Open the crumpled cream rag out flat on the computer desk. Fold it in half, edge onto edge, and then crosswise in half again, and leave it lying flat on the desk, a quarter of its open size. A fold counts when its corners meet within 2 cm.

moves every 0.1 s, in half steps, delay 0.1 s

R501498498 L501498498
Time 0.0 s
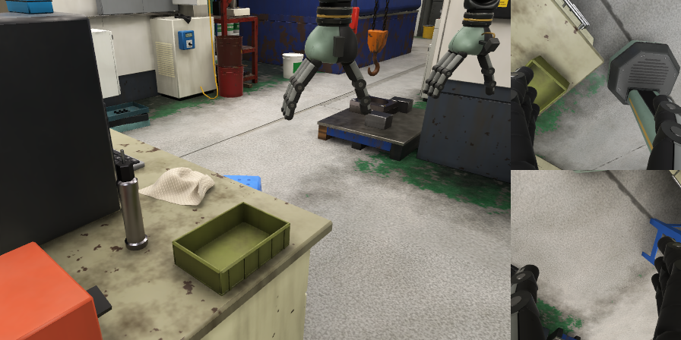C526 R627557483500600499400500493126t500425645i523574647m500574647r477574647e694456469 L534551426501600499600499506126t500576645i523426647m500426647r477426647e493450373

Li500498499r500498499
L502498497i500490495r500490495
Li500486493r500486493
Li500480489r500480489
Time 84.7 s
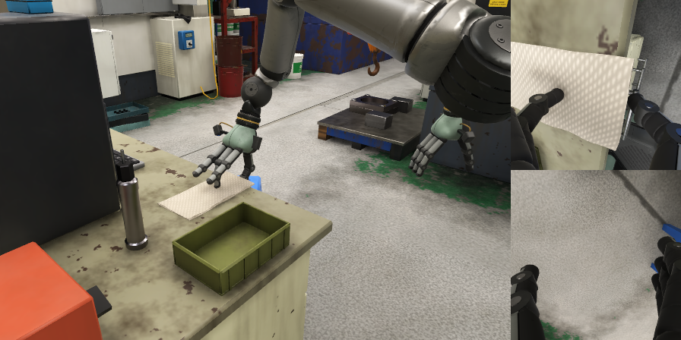C526 R627609483500600499400500493126t500425645i523574647m500574647r477574647e694509470 L485611464472591469560542568071t500545645i523400631m500456647r477403634e517495432

hold
L501498498r500496496
hold
L501500498
hold
L501502498r500496497
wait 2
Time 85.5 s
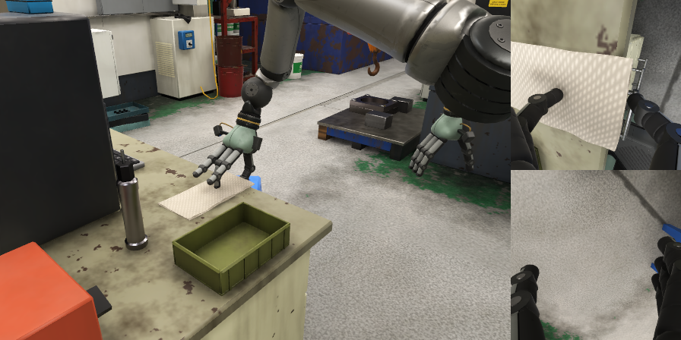C526 R627609483500600499400500493126t500425645i523574647m500574647r477574647e694509470 L485612464472591468560542568073t500545645i523400631m500455646r477403634e517495432

Lm500502500r500496496
hold
Lr500496497
Lm500503500r500498498
L506500502m500503501r500496497
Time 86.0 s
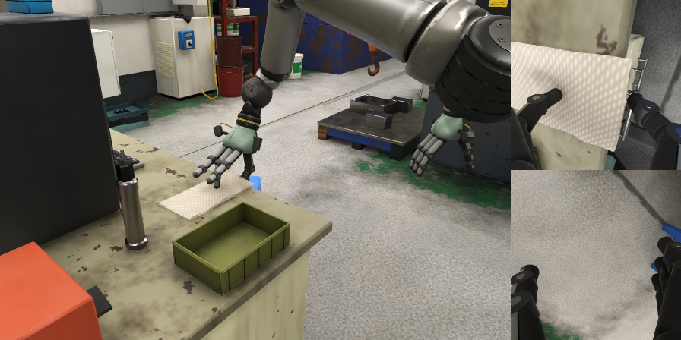C526 R627609483500600499400500493126t500425645i523574647m500574647r477574647e694509470 L485612464472590468560543568073t500545645i523399631m500455646r477399631e517496432

L509500505
L512500507m500504501r500499499
L511500509
L511500509m500506500r500499499
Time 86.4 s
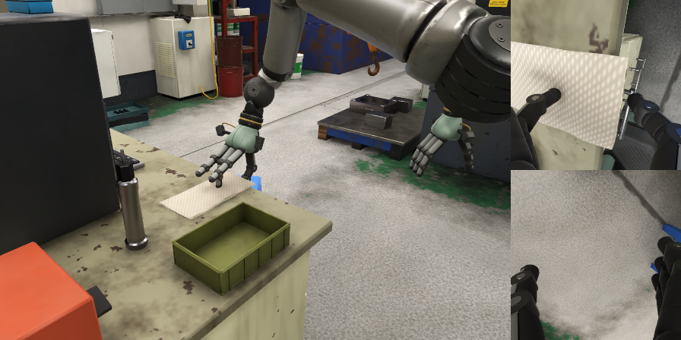C526 R627609483500600499400500493126t500425645i523574647m500574647r477574647e694509470 L487612466471590468560543568074t500545645i523399631m500453647r477399630e518496433

L509500507
L508500503m500507500
Lm500507500
Lm500507500
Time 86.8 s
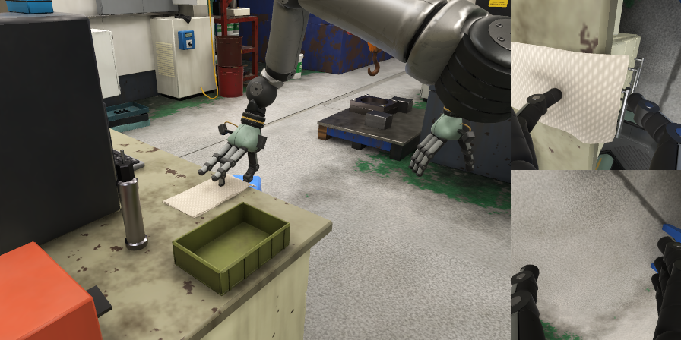C526 R627609483500600499400500493126t500425645i523574647m500574647r477574647e694509470 L488612467471590468560543568073t500545645i523399631m500454646r477399631e519496435

Lm500507500
Lm500507500
L501496498500500500500m500507500
L501492498501500498500m500508500
L501488498502500497500
hold
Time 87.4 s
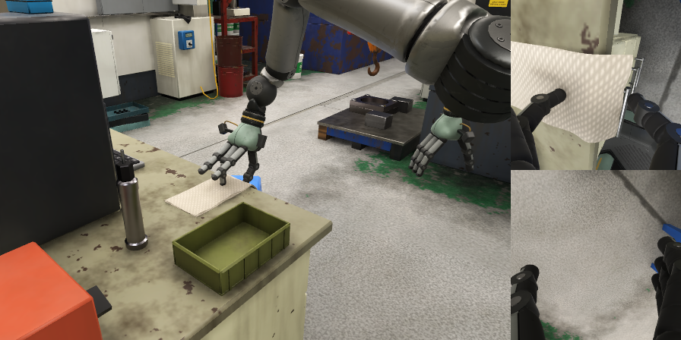C526 R627609483500600499400500493126t500425645i523574647m500574647r477574647e694509470 L488611467472591468560542568068t500545645i523399631m500460646r477399631e519496435

L500494497501502498500m500499500
L495496491m500495500
L490498484m500494500
L486498479
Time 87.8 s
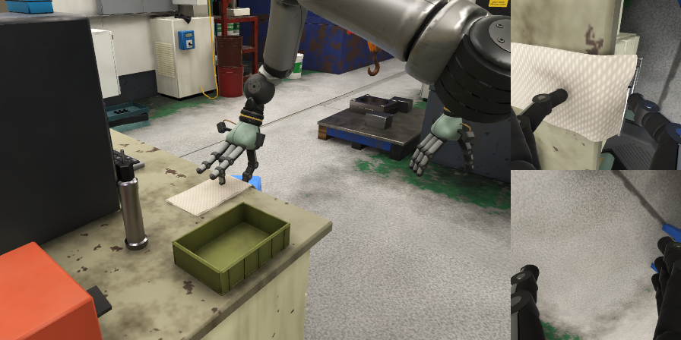C526 R627609483500600499400500493126t500425645i523574647m500574647r477574647e694509470 L487610466473591469561541568068t500545645i523399631m500459646r477399631e518494433

L486498482
L493496489
L498494496
L501488498
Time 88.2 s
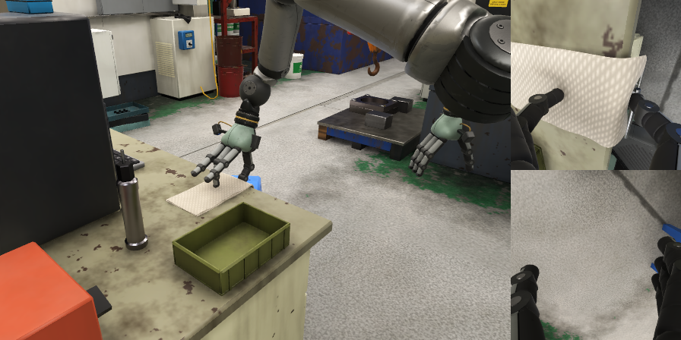C526 R627609483500600499400500493126t500425645i523574647m500574647r477574647e694509470 L484610463473591469561541568071t500545645i523399631m500456646r477399631e516494430

L501480498
L501474498
L501472498
L502476497
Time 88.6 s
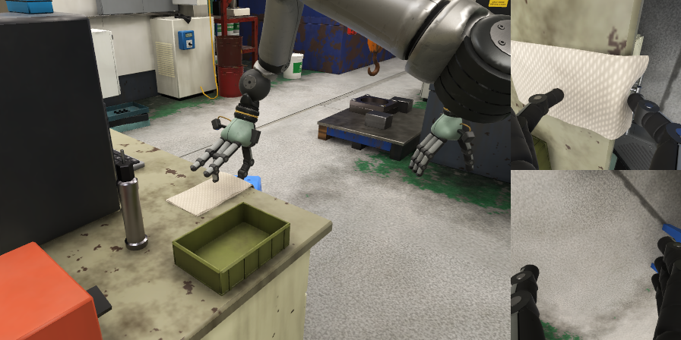C526 R627609483500600499400500493126t500425645i523574647m500574647r477574647e694509470 L484606463473591469561541568071t500545645i523399631m500456646r477399631e516492429

L501478498
L501484498
hold
hold
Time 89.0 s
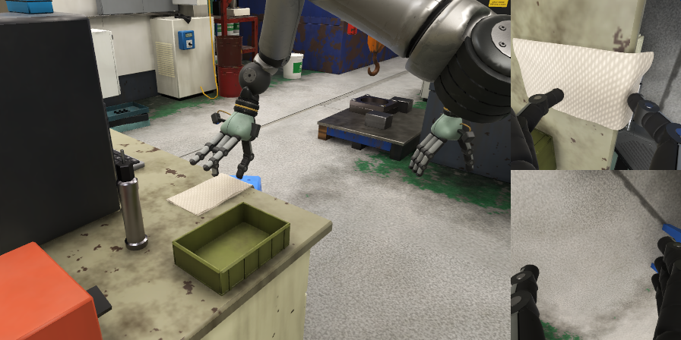C526 R627609483500600499400500493126t500425645i523574647m500574647r477574647e694509470 L484603463473591469561541568071t500545645i523399631m500456646r477399631e517489428

hold
hold
hold
hold
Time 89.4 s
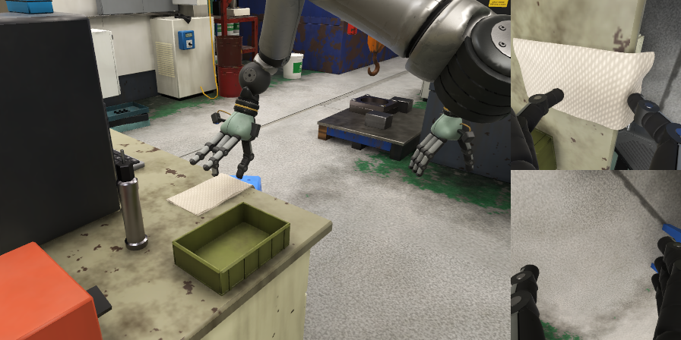C526 R627609483500600499400500493126t500425645i523574647m500574647r477574647e694509470 L484603463473591469561541568071t500545645i523399631m500456646r477399631e517489428

hold
hold
hold
hold
L513498510499498502500
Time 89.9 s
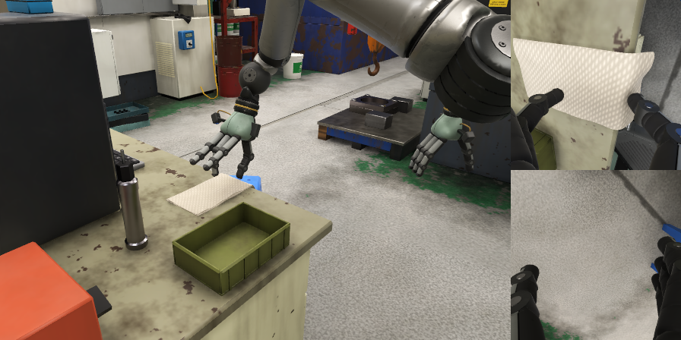C526 R627609483500600499400500493126t500425645i523574647m500574647r477574647e694509470 L484603463473591469561541568071t500545645i523399631m500456646r477399631e517489428

L522500520
L527506524
L522512520e509526525
L513520513e496536518
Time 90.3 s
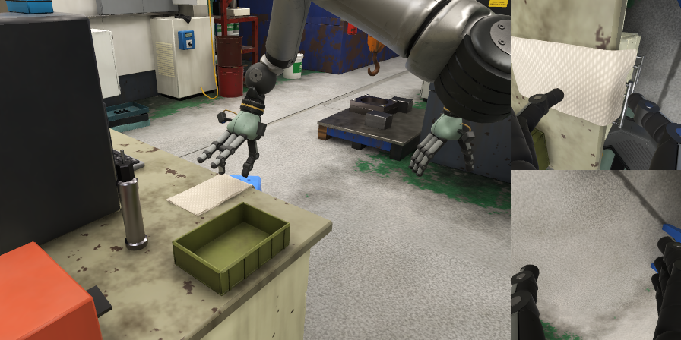C526 R627609483500600499400500493126t500425645i523574647m500574647r477574647e694509469 L488604468472591468560542568071t500545645i523399631m500456646r477399631e520491432

L506526502500500500500e496534515
L503528500
L503524500
L503512500
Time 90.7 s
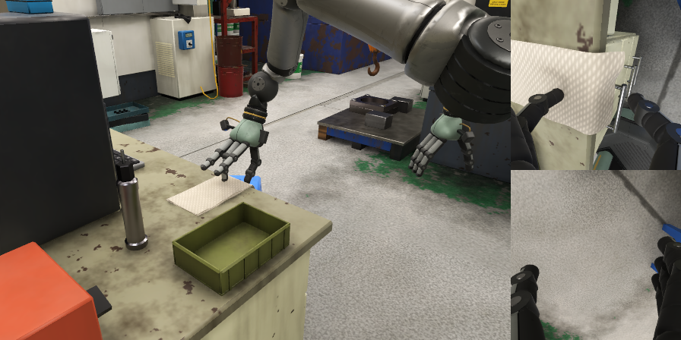C526 R627609483500600499400500493126t500425645i523574647m500574647r477574647e694509470 L489610469472591468560542568071t500545645i523399631m500456646r477399631e519496434

hold
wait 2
L502498497
L504500498
L503500500
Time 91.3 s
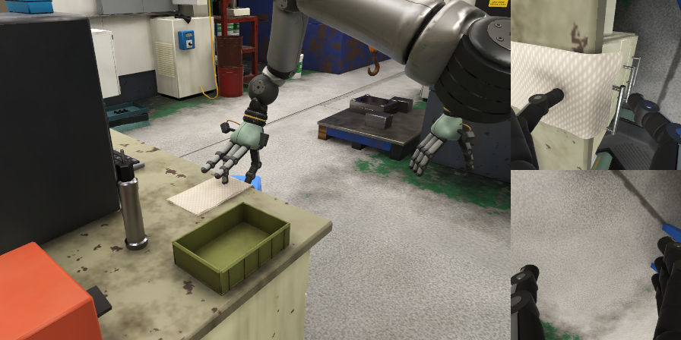C526 R627609483500600499400500493126t500425645i523574647m500574647r477574647e694509469 L489611469472591468560542568072t500545645i523399631m500456646r477399631e519497435

L501500498
L501502498
hold
Lm500501501
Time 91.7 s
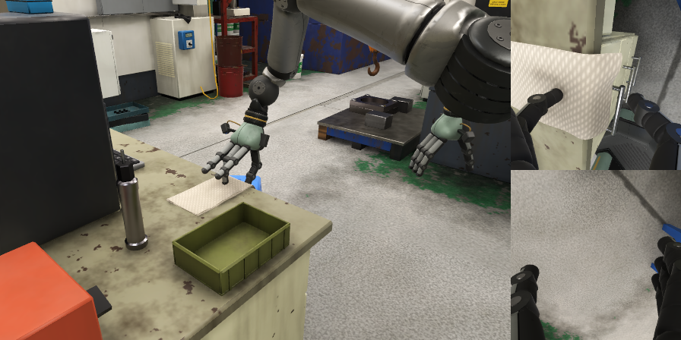C526 R627609483500600499400500493126t500425645i523574647m500574647r477574647e694509469 L490612469472591468560542568073t500545645i523399631m500455646r477399631e519498435

Lm500502501
hold
hold
Lm500503500
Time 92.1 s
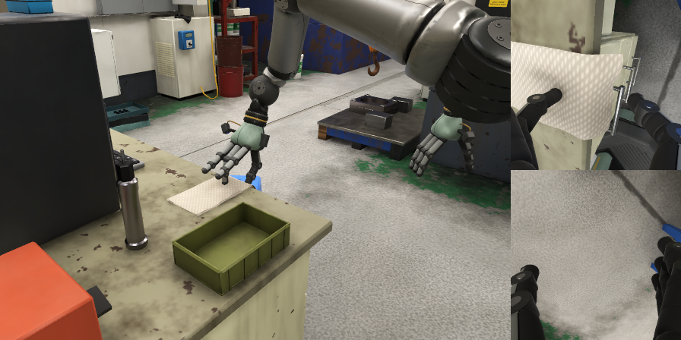C526 R627609483500600499400500493126t500425645i523574647m500574647r477574647e694509470 L490612469472590468560543568073t500545645i523399631m500454647r477399631e519498436

hold
Lm500504500
hold
L501502498m500504501
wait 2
Lm500505500
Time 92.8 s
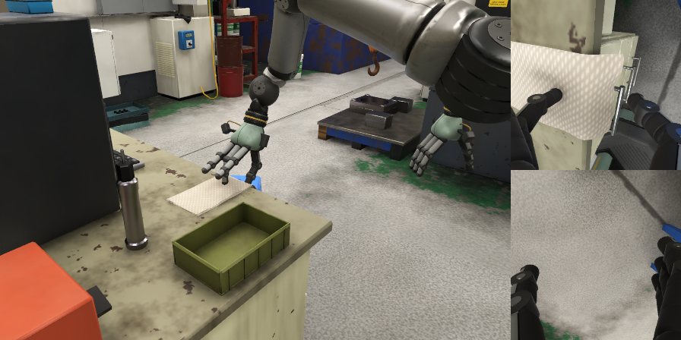C526 R627609483500600499400500493126t500425645i523574647m500574647r477574647e694509469 L490612469472590468560543568073t500545645i523399631m500454647r477399631e519498436

hold
L501502496m500506500
L498502493
L493502489
L493502487m500505501
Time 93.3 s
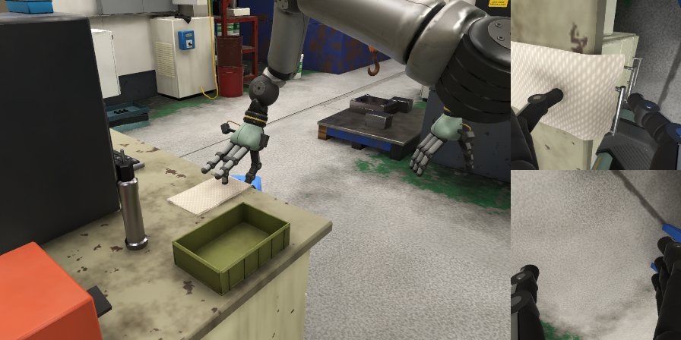C526 R627609483500600499400500493126t500425645i523574647m500574647r477574647e694509470 L489612469472590468560543568072t500545645i523399631m500456646r477399631e519498436

L491502485
L491502485
L491502485
hold
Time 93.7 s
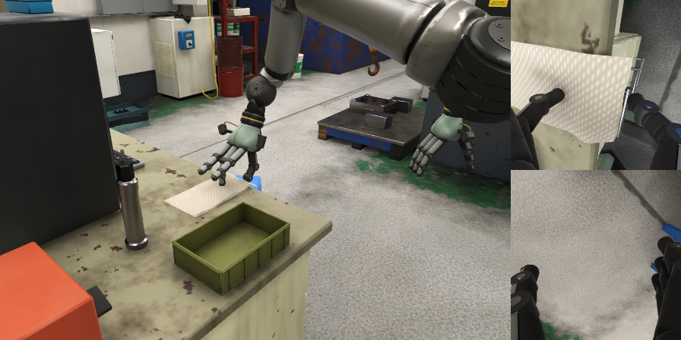C526 R627609483500600499400500493126t500425645i523574647m500574647r477574647e694509469 L487612467472590468560543568071t500545645i523399631m500457647r477399631e518497434

hold
hold
L501494498m500503500
L500492497504500498500t500501500m500501500
L500494497t500505500m500496500
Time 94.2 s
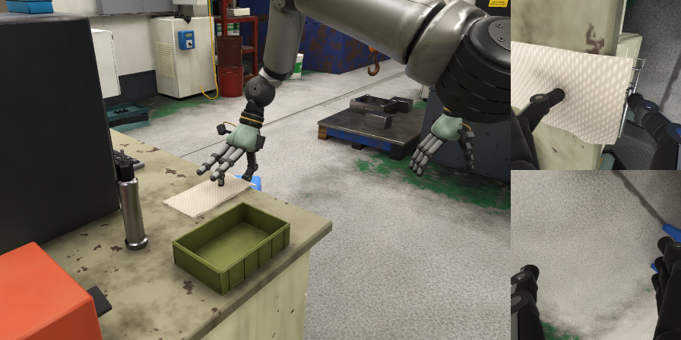C526 R627609483500600499400500493126t500425645i523574647m500574647r477574647e694509469 L487611466472590468560543568070t500545645i523399631m500458647r477399631e517497433

Lt500507500m500491500r500498498
Lm500491500
hold
hold
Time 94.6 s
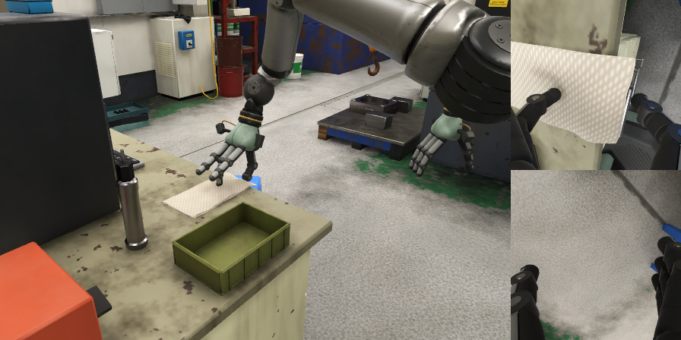C526 R627609483500600499400500493126t500425645i523574647m500574647r477574647e694509469 L487611466472591469560541568081t500550645i523399631m500452647r477399631e516496432

hold
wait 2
L499498494
L496498492
L493500489
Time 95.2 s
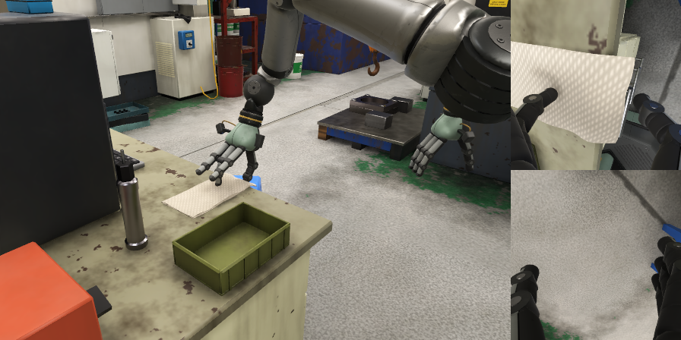C526 R627609483500600499400500493126t500425645i523574647m500574647r477574647e694509469 L487611466472591469560541568085t500552645i523399631m500449647r477399631e516496431

L491500485
L486500482
L486498482
L491498488500500500500
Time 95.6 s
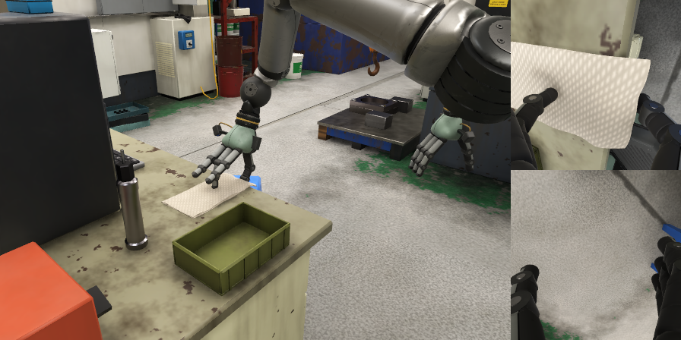C526 R627609483500600499400500493126t500425645i523574647m500574647r477574647e694509470 L484611463473591469560541568085t500552645i523399631m500449647r477399631e514496429

L498494496
L501486498
L503478500t500496500i500499499m500501500r500498498
L503472500t500495500m500505500
